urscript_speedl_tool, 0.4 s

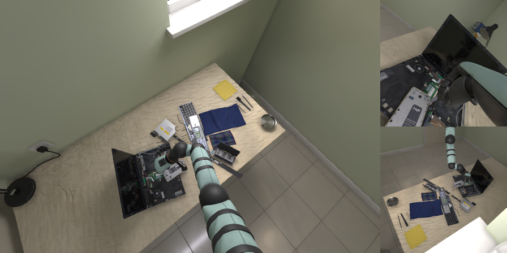R -154 899 100, -9 100 0, -88 -8 -47, 0, tips 15 39 124, 21 53 125, 5 53 125, -12 43 55, -28 40 51. Base. Camera 1778, 0 93 38, 100 0 0

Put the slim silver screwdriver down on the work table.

speedl(in_tool([-0.003, 0.001, -0.003, 0.00, 0.00, 0.00]), a=5)
rq_move(255)
set_thumb([0.001, -0.008, 0.003])
set_index([0.000, 0.005, 0.002])
set_middle([0.000, 0.003, 0.002])
set_ring([0.000, 0.000, 0.000])
set_little([0.000, 0.000, 0.000])
set_base([0.000, 0.000, 0.000])
